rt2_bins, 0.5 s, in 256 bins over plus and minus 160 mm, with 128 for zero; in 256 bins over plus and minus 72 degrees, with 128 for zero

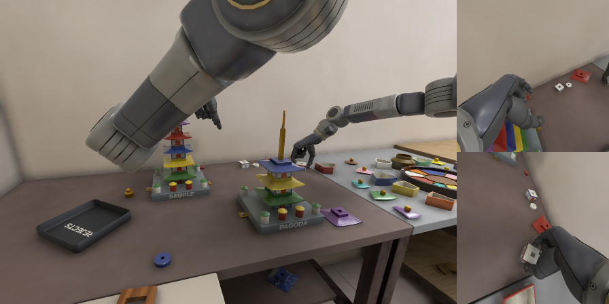R 621 -220 19, 0 0 -100, 64 77 0, 20, tips 15 22 124, 16 71 125, 6 43 69, -10 41 61, -21 40 55. L 596 151 212, -1 -37 -93, -100 5 0, 38, tips 15 -10 124, 15 -83 125, 6 -43 74, -10 -40 66, -22 -39 59. Camera -125 319 334, 92 -27 -29, -28 -96 1

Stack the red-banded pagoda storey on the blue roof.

0 128 129 150 128 128 127 240 128 128 128 128 129 129 128 128 125 127 129 125 127 128 125 128 128 128 128 128 128 154 128 128 128 128 128 128 128 128 128 128 128 128 128 128 128
